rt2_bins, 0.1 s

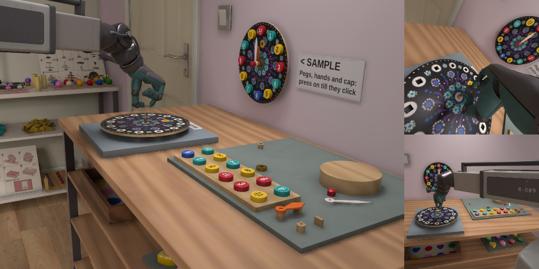R 685 323 88, -1 0 -100, 99 17 -1, 5, tips 17 29 104, 18 67 105, 7 32 71, -8 28 65, -17 31 57. Base. Camera 137 -738 350, 55 79 -27, 82 -57 2

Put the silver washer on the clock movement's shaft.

0 127 128 126 129 126 128 255 128 128 128 128 128 128 128 128 128 128 128 128 128 128 128 128 128 128
